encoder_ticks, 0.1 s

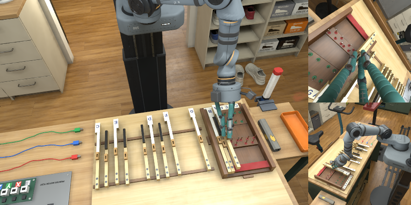R joints -10 -40 65 110 68 -39 90, 600 274 109, 59 -2 -81, 81 3 59, 15. Torso joints 961. Camera 1039 -20 893, -64 3 -77, 13 99 -7
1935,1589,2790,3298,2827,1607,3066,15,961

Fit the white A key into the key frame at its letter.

1937,1587,2803,3290,2823,1605,3074,12,961
